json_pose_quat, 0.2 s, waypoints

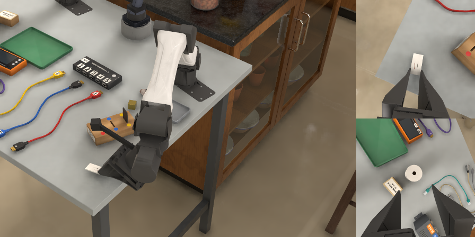R 351 -333 926, 33 30 -90, 94 -13 30, 75. L 485 450 831, 29 -44 -85, -91 -39 -11, 24. Camera 1087 1281 1912, -54 -52 -66, -73 68 5
{"right": {"position": [0.351, -0.333, 0.926], "rotation": [0.002, 0.718, 0.658, 0.226], "gripper": 0.075}, "left": {"position": [0.485, 0.450, 0.831], "rotation": [0.102, 0.795, -0.543, 0.251], "gripper": 0.024}}

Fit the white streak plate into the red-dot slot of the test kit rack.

{"left": {"position": [0.477, 0.441, 0.856], "rotation": [0.025, 0.738, -0.622, 0.260], "gripper": 0.019}}
